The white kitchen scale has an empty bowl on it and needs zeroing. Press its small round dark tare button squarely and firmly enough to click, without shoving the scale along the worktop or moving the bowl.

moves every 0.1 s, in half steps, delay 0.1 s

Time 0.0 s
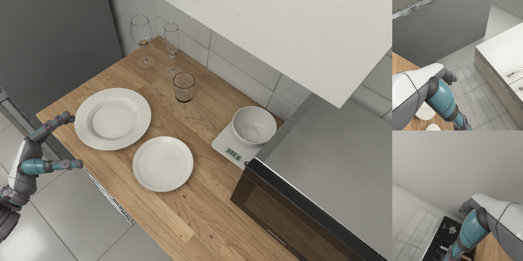C558 R575651206533498594594507467119t521486652i530630654m506630655e454708101 L428653332590484539540504409119t521513652i530370654m506370654e322707206

hold
Lt509496502i500496498m500499500
Lt546468501i502482492m500489498
Lt571431484i504471484m500472494
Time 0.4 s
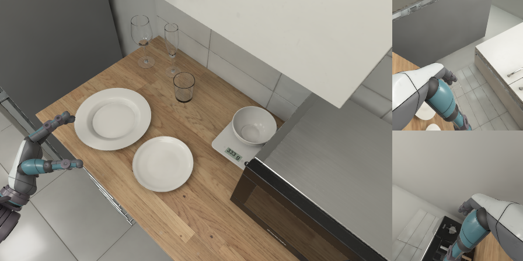C558 R575651206533498594594507467119t521486652i530630654m506630655e454708101 L428653332590484539540504409119t523513652i530370653m506370655e322707206

Lt562400459i506465476m500458485
Lt514394442i506469473m501456475
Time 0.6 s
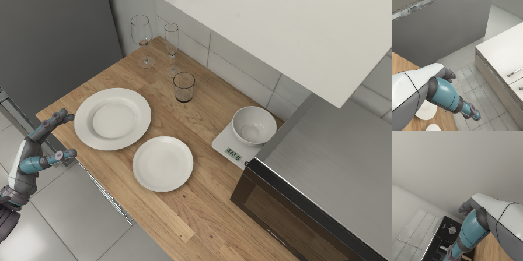C558 R575651206533498594594507467119t521486652i530630654m506630655e454708101 L428653332590484539540504409109t568484653i532353646m506357653e322707206

Lt479423454i504479481m501470479
Lt477463478i502493493m500488490
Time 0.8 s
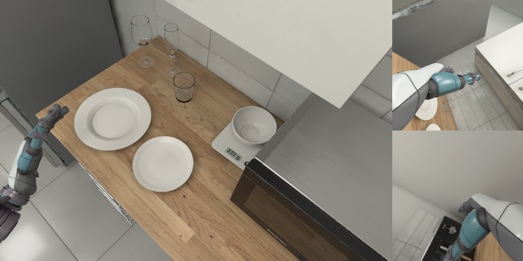C558 R575650206533498594594507467119t521486652i530630654m506630655e454708101 L428653332590484539540504409052t597397607i536330628m506320635e322707206

Lt487490495i498502502m500501501
Lt496510509i491533525m499535522
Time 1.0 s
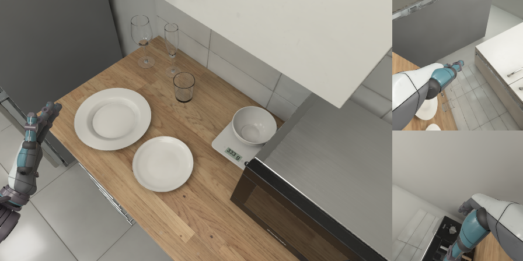C558 R575651206533498594594507467119t521486652i530630654m506630655e454708101 L428653332590484539540504409036t579376594i537326624m506313629e322707206

Lt490527515i488572534m499591520
Lt478543513i491597524m501620476
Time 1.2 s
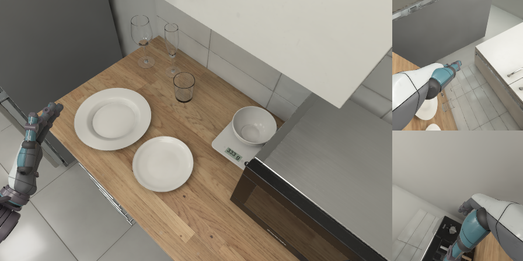C558 R575651206533498594594507467119t521486652i530630654m506630655e454708101 L428653332590484539540504409029t576378597i534334632m506323637e322707206

Lt463552499i497576507m503591443
Lt467543492i500540497m502539446
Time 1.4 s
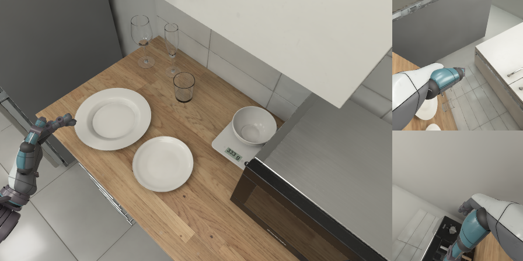C558 R575650206533498594594507467119t521486652i530630654m506630655e454708101 L428653332591484539540504409000t565400609i524394658m506407648e322707206

Lt478527493i501513497
Lt488512496m501501493
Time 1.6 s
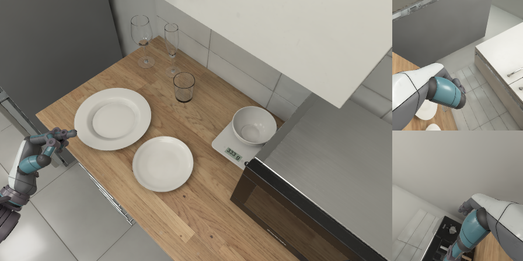C558 R575650206533498594594507467119t521486652i530630654m506630655e454708101 L428653332591484539541504409000t543433606i524431656m508445600e322707206

Lt495503497
L511504503501502504500t497502497i500504499
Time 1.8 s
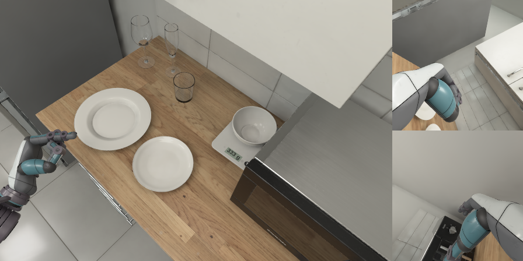C558 R575650206533498594594507467119t521486652i530630654m506630655e454708101 L428653332590484539541504409000t532443602i525435655m508446594e323707206

L531508507504502509500i500503500
L554512511508504516500i500504499
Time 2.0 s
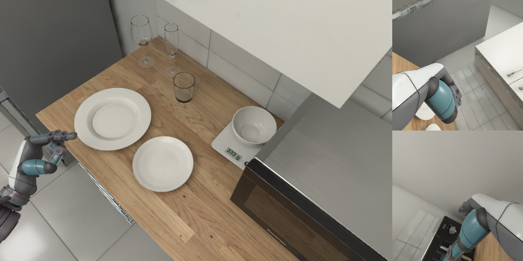C558 R575650206533498594594507467119t521486652i530630654m506630655e454708101 L429653332591485539540506408000t530445600i525436655m509446593e323707208

L574518514510506522500i501503499
L589522519513508528500e509492582
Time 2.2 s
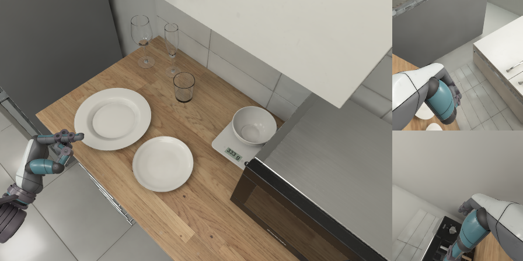C558 R575650206533498594594507467119t521486652i530630654m506630655e454708101 L434655333592488538539509408000t530445600i525438654m509446593e324708210

L600524520515508533500e510486596
L606524520515508535500e516482603
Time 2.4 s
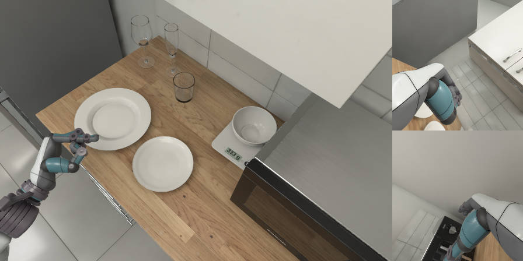C558 R575651206533498594594507467119t521486652i530630654m506630655e454708101 L443657335594495535535517408000t529446600i526440654m509446593e326707218

L608524520515510535500e521478606
L610528517515510535500e523474608
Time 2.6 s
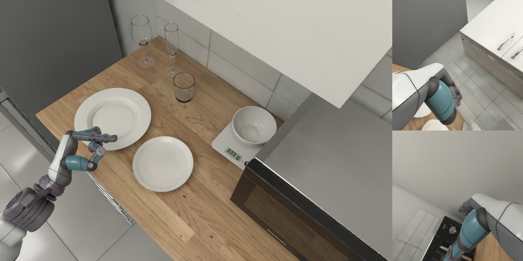C558 R575650206533497594594507467119t521486652i530630654m506630655e454708101 L454660337594505533530526408000t529446600i526441654m509446593e328706228

L610526517515510535500e528468610
L610522517515510535500e536462609
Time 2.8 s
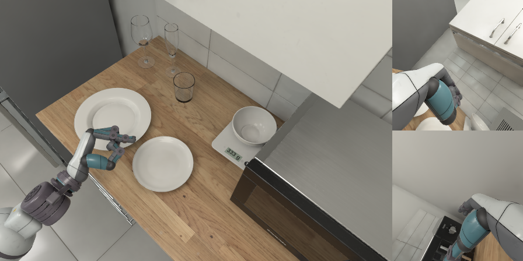C558 R575651206534498594594507467119t521486652i530630654m506630655e454708101 L468664339594517530522537410000t529446600i526441654m509446593e333702243

L610524517515510535500e544458607
L610524517515510535500e549456603
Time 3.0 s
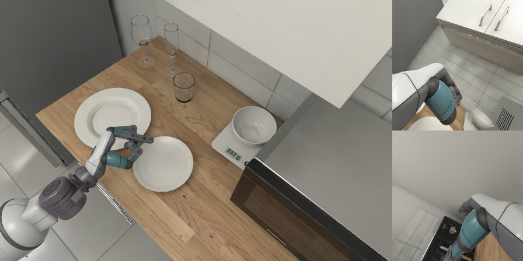C558 R575650206534498594594507467119t521486652i530630654m506630655e454708101 L480667341592527528514544411000t529446600i526441654m509446593e338698254

L611528515515510535500e558454597
L611524515515510535500e565450593
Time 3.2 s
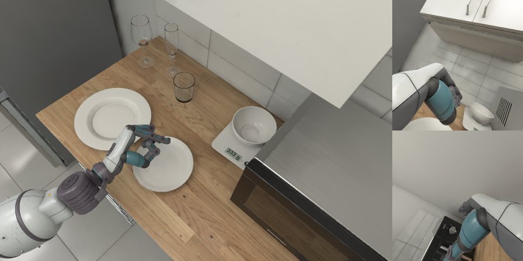C558 R575651206534498594594507467119t521486652i530630654m506630655e454708101 L488670342590534527508549413000t529446600i526441654m509446593e341696258

L613522515515510535500e574446587
L613524515515508535500e580444579
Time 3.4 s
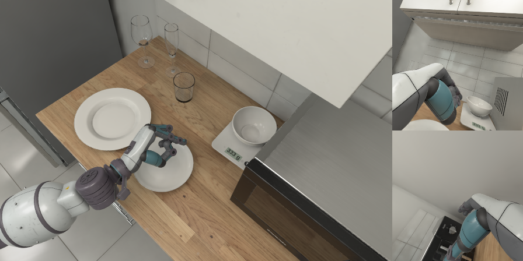C558 R575650206534498594594507467119t521486652i530630654m506630655e454708101 L500673343586543526499554416000t529446600i526441654m509446593e348692267

L613524513515508535500e588442570
L612524511515510535500e594440561
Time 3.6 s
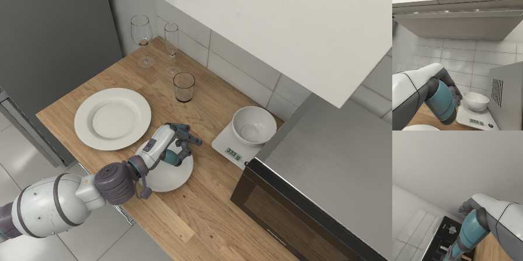C558 R575650206534498594594507467119t521486652i530630654m506630655e454708101 L511676345581552527489558419000t529446600i526441654m509446593e357687275

L614524510515510535500e600438553
L605522508511508528500e598448537
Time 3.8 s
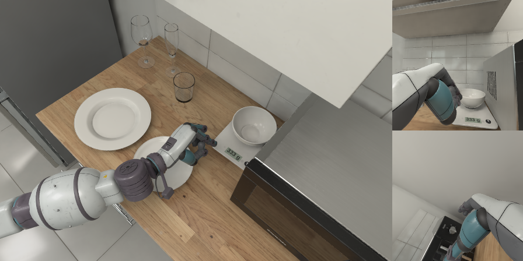C558 R575651206534498594594507467119t521486652i530630654m506630655e454708101 L522679346575560528480561423000t529446600i526441654m509446593e366681281

L590522506506504517500e588464515
L567518504502502508500e568482499
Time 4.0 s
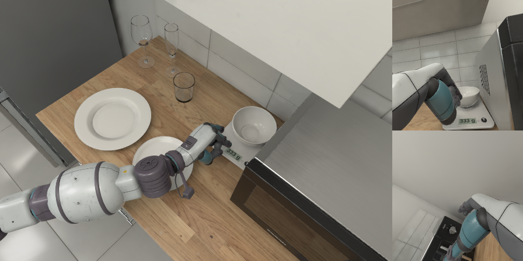C558 R575651206534498594594507467119t521486652i530630654m506630655e454708101 L533681348569566529471562427000t529446600i526441654m509446593e377675285

L546508503
L525506500
